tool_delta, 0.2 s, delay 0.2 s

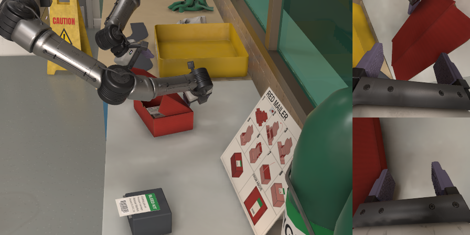R 83 941 1784, -5 74 67, 89 -27 36, 69. L -117 793 1738, 62 75 23, -42 57 -70, 94. Camera 1827, 0 50 87, 100 -1 0

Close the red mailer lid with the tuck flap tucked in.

R501498501501500501502 L490514547482487499499
